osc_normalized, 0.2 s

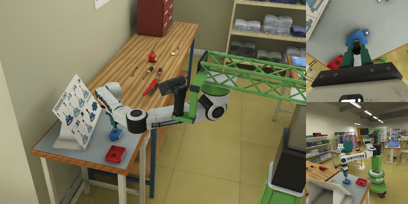R 874 0 100, 0 0 -100, -29 -96 0, 24. Base. Camera 154 1249 1171, 30 -78 -54, -93 -38 3

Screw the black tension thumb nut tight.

[0.000, 0.000, 0.000, 0.002, 0.000, -0.036, 0.17, 0.000, 0.000, 0.000]
